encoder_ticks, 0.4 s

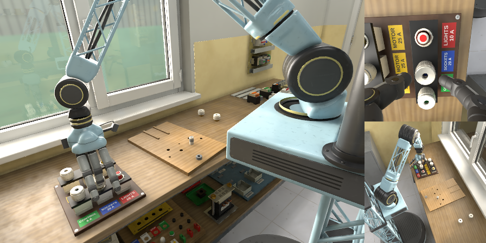R joints -23 43 20 108 -25 34 -105, 551 394 111, -1 0 -100, -96 28 1, 47, tips 0 -36 176, 30 124 157, 0 35 178, -30 125 157. Torso joints 552. Camera -50 644 544, 60 -69 -41, -77 -64 -5
1789,2533,2280,3282,1767,2431,856,47,0,-36,176,30,124,157,0,35,178,-30,125,157,552

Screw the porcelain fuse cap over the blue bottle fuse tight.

1886,2574,2407,3282,1612,2465,441,47,0,-37,176,30,124,157,0,35,178,-30,125,157,552
